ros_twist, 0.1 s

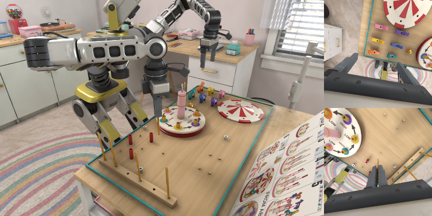R 449 -256 173, 2 3 -100, 77 -64 0, 5. L 384 270 185, 0 0 -100, 0 -100 0, 110. Base. Camera 793 -739 527, -49 72 -50, 83 56 0

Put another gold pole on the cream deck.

right_twist: {linear: {x: 0.009, y: 0.223, z: 0.012}, angular: {x: -0.05, y: 0.05, z: 0.00}}
right_gripper: {position: 0.000}
left_twist: {linear: {x: 0.000, y: 0.000, z: 0.000}, angular: {x: 0.00, y: 0.00, z: 0.00}}
left_gripper: {position: 0.110}
cmd_vel: {linear: {x: 0.000, y: 0.000}, angular: {z: 0.00}}
